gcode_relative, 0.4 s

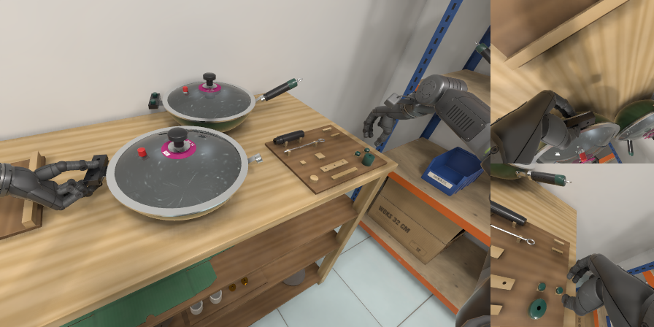R 473 -730 67, 0 -1 -100, 95 -31 1, 30, tips 15 24 125, 23 69 125, 6 69 125, -10 41 66, -22 39 60. L 637 24 88, 19 -98 0, 0 0 100, 13, tips 14 -33 124, 21 -61 125, 6 -61 125, -10 -42 56, -22 -41 51. Base. Head -30 33. Camera 137 -47 460, 65 -42 -64, -50 -87 7

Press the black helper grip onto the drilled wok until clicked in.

T1 G91 G1 X0.0 Y0.0 Z0.0 A0.0 B0.0 C0.0 S29.7
T2 G91 G1 X0.0 Y0.0 Z0.0 A0.0 B0.0 C0.0 S21.7
T2 M100 (thumb) 0.1 9.2 0.8
T2 M100 (index) -0.1 -8.2 0.6
T2 M100 (middle) -0.1 -7.7 0.7
T2 M100 (ring) 0.1 0.5 1.1
